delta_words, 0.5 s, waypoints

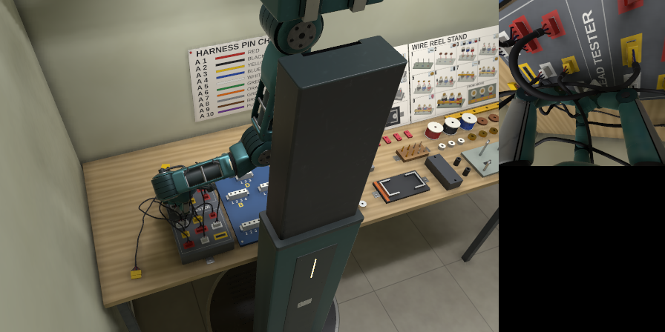R -204 1083 808, -18 97 19, -47 9 -88, 0, tips 0 -11 134, 0 0 125, -11 7 136. Base. Camera 1924, 1 75 67, 100 -2 0

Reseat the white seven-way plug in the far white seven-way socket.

R left 1 down 1 away 1 tipaway 1 tipleft 3 open 13t500499503i518510517m501499500
